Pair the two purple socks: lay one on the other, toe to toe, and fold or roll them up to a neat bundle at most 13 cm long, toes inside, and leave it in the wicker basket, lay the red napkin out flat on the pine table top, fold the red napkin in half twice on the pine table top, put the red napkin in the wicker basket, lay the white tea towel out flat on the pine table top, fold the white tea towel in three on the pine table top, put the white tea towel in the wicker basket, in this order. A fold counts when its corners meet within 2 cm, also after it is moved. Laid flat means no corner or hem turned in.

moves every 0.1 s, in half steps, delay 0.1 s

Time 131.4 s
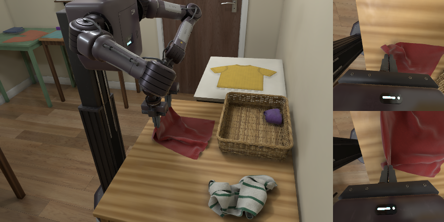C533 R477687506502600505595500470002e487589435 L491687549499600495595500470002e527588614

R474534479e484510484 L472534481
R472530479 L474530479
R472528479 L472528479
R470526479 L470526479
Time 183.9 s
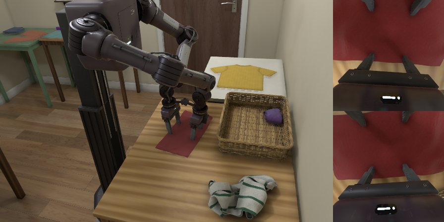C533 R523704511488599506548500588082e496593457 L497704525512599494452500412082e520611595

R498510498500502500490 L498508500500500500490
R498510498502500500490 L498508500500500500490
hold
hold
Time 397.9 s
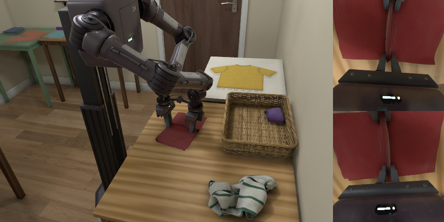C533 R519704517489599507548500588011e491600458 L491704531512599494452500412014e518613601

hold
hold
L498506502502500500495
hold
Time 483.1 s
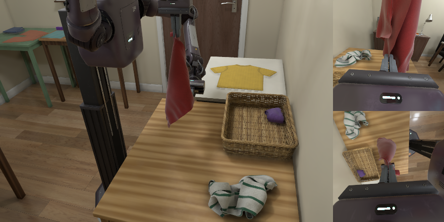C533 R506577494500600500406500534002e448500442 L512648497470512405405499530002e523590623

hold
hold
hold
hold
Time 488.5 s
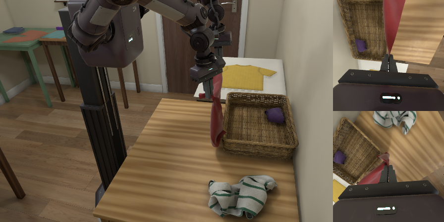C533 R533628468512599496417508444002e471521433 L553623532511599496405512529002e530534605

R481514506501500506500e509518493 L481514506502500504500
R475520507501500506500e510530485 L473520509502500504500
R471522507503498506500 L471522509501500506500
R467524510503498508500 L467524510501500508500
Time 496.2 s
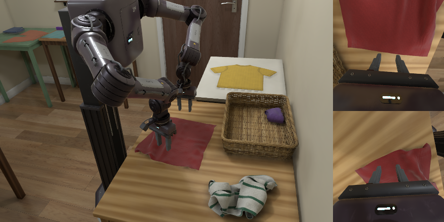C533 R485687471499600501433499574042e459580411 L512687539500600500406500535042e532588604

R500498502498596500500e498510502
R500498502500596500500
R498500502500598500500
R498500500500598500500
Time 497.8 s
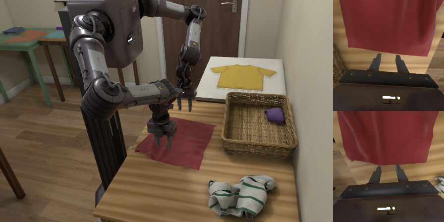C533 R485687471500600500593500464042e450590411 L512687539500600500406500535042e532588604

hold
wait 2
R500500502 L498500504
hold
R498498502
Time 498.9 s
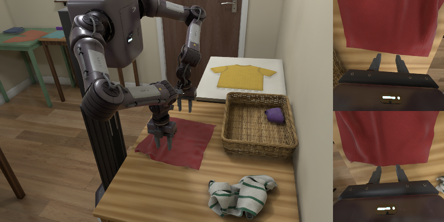C533 R485689471500600500593500464042e450590411 L512690540500600500406499535042e532589604

R488550499 L494548505
R488546499 L494548505500502500500
R492540499 L494542503e497514486
R496532500 L496532502
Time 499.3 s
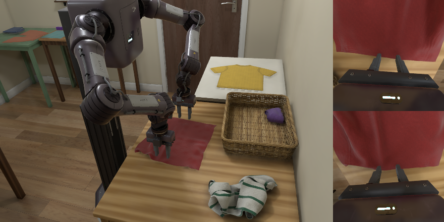C533 R483700470500600500593500463042e449594413 L511700540500600500407500537042e530594604

R496524502500502500500 L498522502
R498514502 L498514502
R498506502 L498508500
R498506500
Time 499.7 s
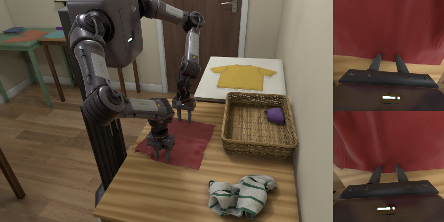C533 R483704470500600500593500462042e449596414 L511704540500600500407500537042e529596602

hold
R498506500500500500490 L498506500500500500490
R498506500500500500490 L498506500500500500490
R498506500500500500490 L498506500500500500490
hold
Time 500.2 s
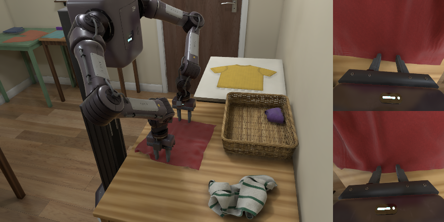C533 R483704470500600500593500462042e449596414 L511704540500600500407500537042e529596602

R498506500500500500490 L498506502500500500490
R498506500500500500490 L498506502500500500490
R498506500500500500490 L498506504500500500490
R498506500500500500490 L500506504500500500490
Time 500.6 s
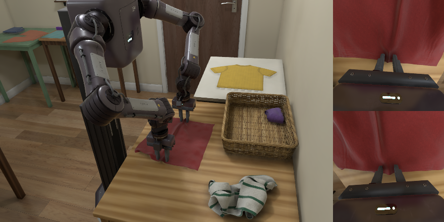C533 R483704470500600500593500462032e449596414 L511704540500600500407500537022e529596602

L500506504500500500493
R496506500500500500490 L500506504500500500494
R496506500500500500490
R498506500500500500494 L498506504500498500495
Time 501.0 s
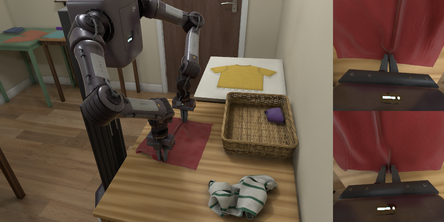C533 R483704471500600500593500462013e449596414 L511704540500600500407500537004e529596602

R498506500500500500494
L498506504500500500500
R496506498498500500495
hold
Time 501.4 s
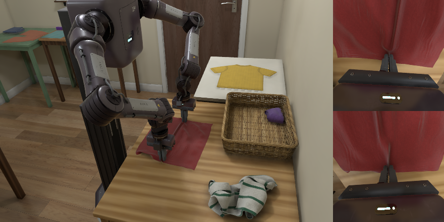C533 R483704471500600500593500462004e449596414 L511704540500600500407500537002e529596602

hold
hold
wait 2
R500484498e506488495 L500484502
R502460498 L504460502
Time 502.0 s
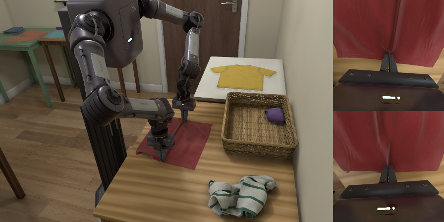C533 R483704470500600500593500462002e449597414 L511704540500600500407500537002e529596602

R508440499 L510438499
R510430499500500500500 L510430499
R516426500504502500500 L520426500498502500500
R522426502506502497500 L530426501494502503500
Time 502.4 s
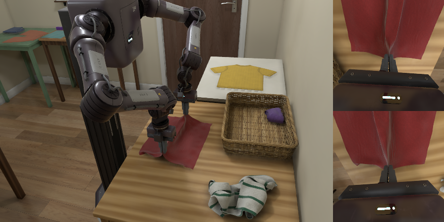C533 R485691470501600500593500462002e449591412 L513691540500600499407500537002e531591605

R533426505508504497500 L542426502492504505500
R539428508508506497500 L549428503490506505500e502450534
R541428510510504495500e509470493 L553430502490506505500
R541430510510504495500e510472495 L557432502490504503500
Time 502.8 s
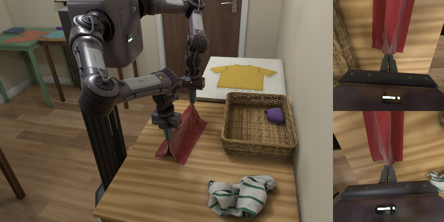C533 R493674471503600506591500459002e449585409 L523674540497600493408500540002e532581612

R545442507508506497500e518478500 L557440502492504503500
R547456509508506497500e527484507 L561454502494506503500
R553472508504506498500e537480508 L568472501496506502500
R557486506502506500500e546484513 L570486501498506500500
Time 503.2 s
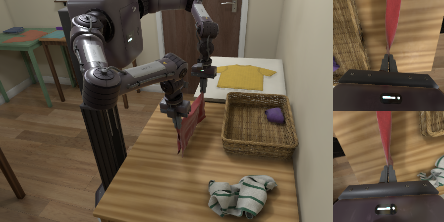C533 R503663472506599512590500455002e452580409 L537662540494599488410500544002e531573618

R557494506500506500500e544494515 L568494499500506498500
R551496507500506498500e540496518 L562496499500506498500
R535496504500504498500 L544496499
R520496502 L524496501
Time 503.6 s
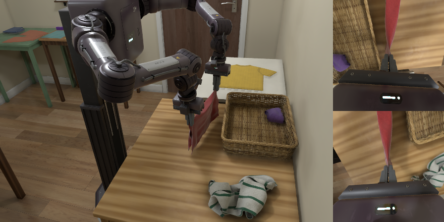C533 R516661474507599512588500452002e461577412 L552661540493599488412500548002e532571615

L510498501
L502498500500502500500
R498500500500502500500
hold
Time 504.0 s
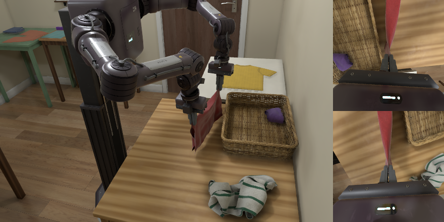C533 R517661474507599512587500451002e463577413 L554661540493599488412500548002e533570614

hold
hold
hold
hold
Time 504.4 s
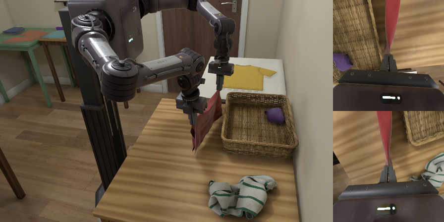C533 R518661474507599512587500451002e463577413 L554661540493599488413500548002e533570614

hold
hold
hold
hold
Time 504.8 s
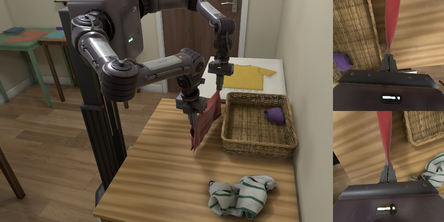C533 R517661474507599512587500451002e463577413 L554661540493599488413500548002e533570614

hold
hold
hold
hold
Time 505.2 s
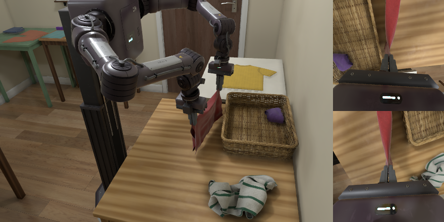C533 R517661474507599512587500451002e463577413 L554661540493599488413500548002e533570614

hold
hold
hold
hold
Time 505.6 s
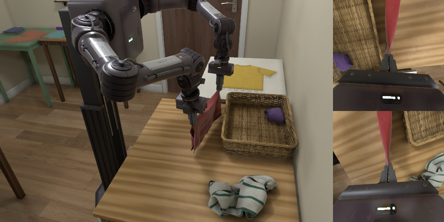C533 R517661474507599512587500451002e463577413 L554661540493599488413500548002e533570614

hold
hold
hold
hold
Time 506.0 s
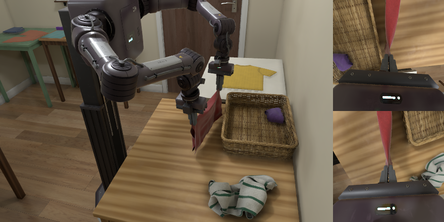C533 R517661474507599512587500451002e463577413 L554661540493599488413500548002e533570614

hold
hold
hold
hold
R494508503 L492508503
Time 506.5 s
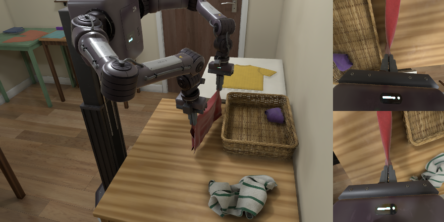C533 R517661474507599512587500451002e463577413 L554661540493599488413500548002e533570614

R488518505 L488518505
R481522510e502504502 L481522510
R475520513500500498500 L475520515498500498500
R470514517 L468516520
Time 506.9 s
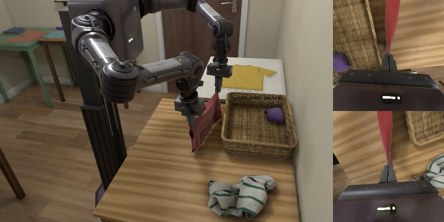C533 R515665475507599512587500451002e463578413 L552664541493599488413500548002e532572615

R462512520498500498500 L462512520498500496500
R460512520498500496500 L460512520
R460514522498500496500 L460514522500500498500
R458516523498500496500 L460518522498500496500
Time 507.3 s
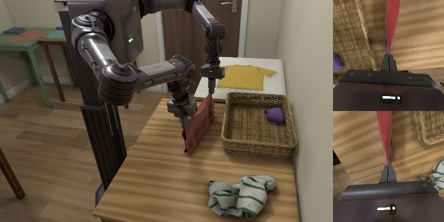C533 R508668479509599511587497451002e461580413 L545668545495599486412502548002e529574621

R456522523497500494500 L456522523497500494500
R454530525497500492500 L454530525495500492500
R452538525495500490500 L452538525495500490500
R452546525493500489500 L452546525493500489500e471512533
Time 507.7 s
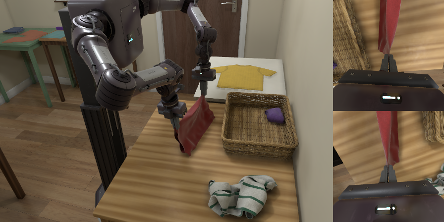C533 R499673484513599509587493451002e460585413 L536673550499599484413507548002e524576628

R453554527493500487500 L452552525493500487500
R455556527492500485500e491538511 L454554525492500485500
R454554525492500485500e491534511 L452554525492500485500
R454550523495500487500e493528511 L454552525493500487500
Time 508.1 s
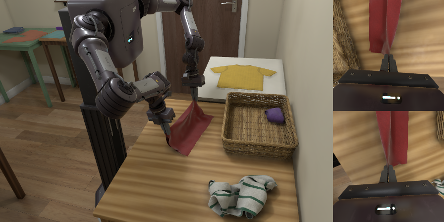C533 R489685490523597503586482452002e458593416 L525685556508597479414518547002e517579636

R456546521495500488500e505520513 L458546523493500489500
R462542520495500488500 L462540520493500489500
R464538520495500490500 L464538520493500489500
R469530515497500490500 L470532517495500490500
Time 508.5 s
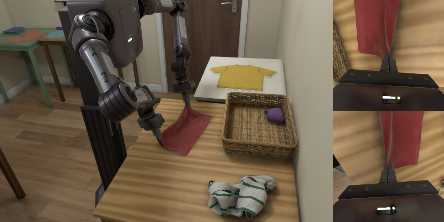C533 R479696495531595498584472453002e460598420 L516695561517595474416528546002e510583641

R475524513497500492500 L475524513497500492500
R483516508 L483516508497500494500
R488510505500500498500 L488508503
R494504501500500498500 L492502501
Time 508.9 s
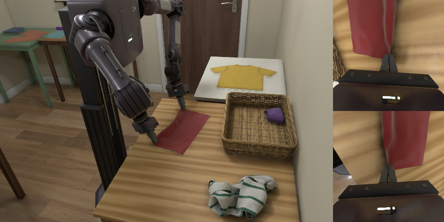C533 R474701498536593496582466454002e468601426 L511701564523593472418534545002e507586642

hold
hold
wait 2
R496500500
L498498496
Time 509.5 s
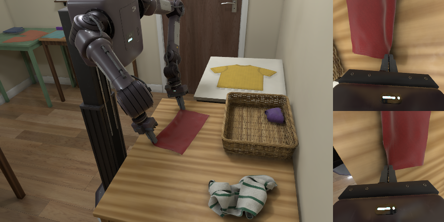C533 R474702498536593496582466454002e470601427 L510702564523593471418534545002e507586642

hold
R498500498
hold
hold
hold
